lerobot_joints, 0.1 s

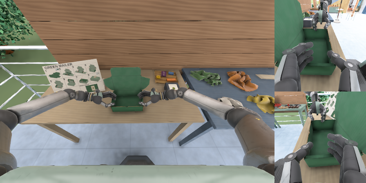R joints 52 43 -75 83 -32 35 126, 552 -27 883, 4 95 -31, 100 -2 6, 40, tips 0 -30 145, 23 28 147, 0 29 146, -23 28 146. L joints 59 56 -87 78 -28 54 123, 544 185 883, 4 -95 -30, -100 -2 -6, 39, tips 0 29 145, 23 -28 146, 0 -28 146, -23 -27 146. Torso joints 738. Base. Head 0 49. Camera 125 0 1463, 66 0 -75, 0 -100 0
{"right_j1.pos": 52.4, "right_j2.pos": 42.8, "right_j3.pos": -75.5, "right_j4.pos": 83.3, "right_j5.pos": -31.6, "right_j6.pos": 34.7, "right_j7.pos": 126.5, "right_grip.pos": 32, "right_thumb_x.pos": 0.0, "right_thumb_y.pos": -29.5, "right_thumb_z.pos": 144.9, "right_index_x.pos": 23.0, "right_index_y.pos": 28.2, "right_index_z.pos": 146.6, "right_middle_x.pos": 0.0, "right_middle_y.pos": 28.6, "right_middle_z.pos": 146.2, "right_ring_x.pos": -23.0, "right_ring_y.pos": 27.6, "right_ring_z.pos": 146.4, "left_j1.pos": 58.7, "left_j2.pos": 56.4, "left_j3.pos": -86.8, "left_j4.pos": 78.0, "left_j5.pos": -28.1, "left_j6.pos": 54.4, "left_j7.pos": 123.1, "left_grip.pos": 31, "left_thumb_x.pos": 0.0, "left_thumb_y.pos": 29.4, "left_thumb_z.pos": 144.6, "left_index_x.pos": 23.0, "left_index_y.pos": -28.1, "left_index_z.pos": 146.2, "left_middle_x.pos": 0.0, "left_middle_y.pos": -27.7, "left_middle_z.pos": 146.3, "left_ring_x.pos": -23.0, "left_ring_y.pos": -27.3, "left_ring_z.pos": 146.3, "t1.pos": 738.0, "forward.pos": 0.0, "left.pos": 0.0, "turn_left.pos": 0.0, "pan.pos": -0.1, "tilt.pos": 48.7}

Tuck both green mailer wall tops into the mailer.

{"right_j1.pos": 52.2, "right_j2.pos": 42.0, "right_j3.pos": -76.0, "right_j4.pos": 81.5, "right_j5.pos": -32.5, "right_j6.pos": 35.5, "right_j7.pos": 127.3, "right_grip.pos": 32, "right_thumb_x.pos": 0.0, "right_thumb_y.pos": -30.0, "right_thumb_z.pos": 144.2, "right_index_x.pos": 23.0, "right_index_y.pos": 28.7, "right_index_z.pos": 146.6, "right_middle_x.pos": 0.0, "right_middle_y.pos": 28.7, "right_middle_z.pos": 146.2, "right_ring_x.pos": -23.0, "right_ring_y.pos": 28.0, "right_ring_z.pos": 146.3, "left_j1.pos": 58.3, "left_j2.pos": 55.2, "left_j3.pos": -87.3, "left_j4.pos": 75.8, "left_j5.pos": -29.0, "left_j6.pos": 55.6, "left_j7.pos": 124.3, "left_grip.pos": 32, "left_thumb_x.pos": 0.0, "left_thumb_y.pos": 29.9, "left_thumb_z.pos": 144.7, "left_index_x.pos": 23.0, "left_index_y.pos": -28.4, "left_index_z.pos": 146.3, "left_middle_x.pos": 0.0, "left_middle_y.pos": -28.0, "left_middle_z.pos": 146.4, "left_ring_x.pos": -23.0, "left_ring_y.pos": -28.2, "left_ring_z.pos": 146.1, "t1.pos": 735.9, "forward.pos": 0.2, "left.pos": 0.0, "turn_left.pos": 0.0, "pan.pos": -0.1, "tilt.pos": 48.8}
